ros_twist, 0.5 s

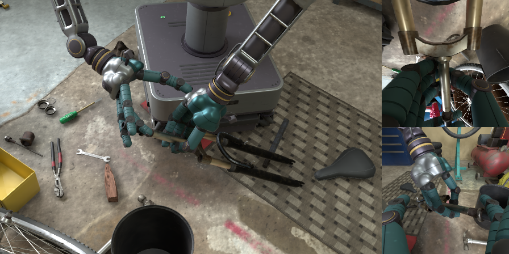R 480 -252 418, 67 69 -26, 72 -69 0, 198, tips 0 -116 232, 37 165 206, 0 111 235, -37 165 205. L 542 -221 299, 8 -51 -86, 99 -3 10, 0, tips 0 12 231, 37 -6 234, 0 -11 235, -37 -2 232. Camera 1372 -420 1402, -62 18 -76, 20 98 7

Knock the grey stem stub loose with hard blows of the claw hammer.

right_twist: {linear: {x: -0.002, y: -0.003, z: -0.004}, angular: {x: -0.05, y: 0.01, z: 0.00}}
right_gripper: {position: 0.201}
right_thumb: {thumb_x: 0.000, thumb_y: 0.000, thumb_z: 0.000}
right_index: {index_x: 0.000, index_y: 0.000, index_z: 0.000}
right_middle: {middle_x: 0.000, middle_y: 0.007, middle_z: -0.002}
right_ring: {ring_x: 0.000, ring_y: -0.003, ring_z: 0.003}
left_twist: {linear: {x: 0.000, y: 0.000, z: 0.000}, angular: {x: 0.00, y: 0.00, z: 0.00}}
left_gripper: {position: 0.000}
left_thumb: {thumb_x: 0.000, thumb_y: 0.000, thumb_z: 0.000}
left_index: {index_x: 0.000, index_y: 0.000, index_z: 0.000}
left_middle: {middle_x: 0.000, middle_y: 0.000, middle_z: 0.000}
left_ring: {ring_x: 0.000, ring_y: 0.000, ring_z: 0.000}
